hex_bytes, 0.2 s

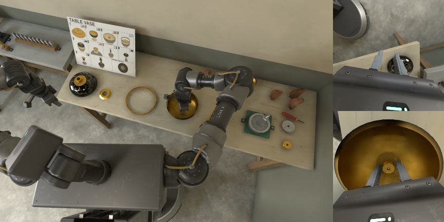R 39 1052 421, 0 100 0, -16 0 99, 43. L -622 917 410, 0 100 0, -69 0 72, 31. Base. Camera 1098, -5 93 35, 100 5 0

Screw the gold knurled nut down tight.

8018007FC8067FA2C69BF800800800800800800B8B800800800
